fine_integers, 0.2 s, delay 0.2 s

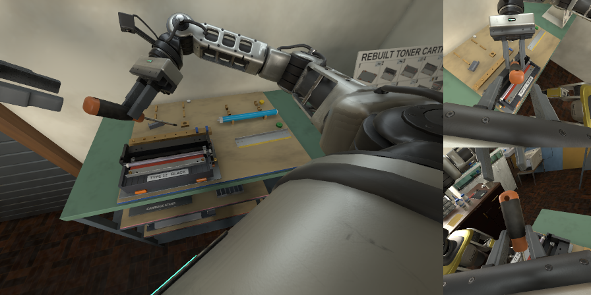R 422 -51 227, -29 85 -44, 96 24 -16, 29. L 415 34 302, 0 -71 -71, -100 0 0, 50. Base. Head -38 51. Camera 100 -46 421, 50 -38 -78, -61 -79 0
42205,-5136,22692,-13668,-15834,-6584,2948,41483,3373,30212,17593,-17607,7297,5018,0,0,0,-6560,8937

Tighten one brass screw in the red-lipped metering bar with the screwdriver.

41782,-5105,23000,-13963,-15195,-6292,44,41479,3379,30214,17595,-17609,7299,5018,23,16,3,-6553,8936
